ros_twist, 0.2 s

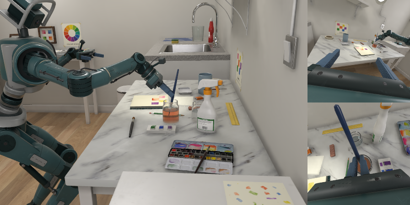R 580 -450 133, 62 -33 -71, -46 -89 1, 9. L 438 326 206, 55 -83 -7, -84 -55 1, 110. Base. Camera -7 -1590 507, 38 87 -31, 91 -41 -3

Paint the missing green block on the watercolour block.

right_twist: {linear: {x: -0.015, y: -0.031, z: -0.001}, angular: {x: 0.00, y: 0.00, z: 0.00}}
right_gripper: {position: 0.000}
left_twist: {linear: {x: 0.000, y: 0.000, z: 0.000}, angular: {x: 0.00, y: 0.00, z: 0.00}}
left_gripper: {position: 0.110}
cmd_vel: {linear: {x: 0.000, y: 0.000}, angular: {z: 0.00}}
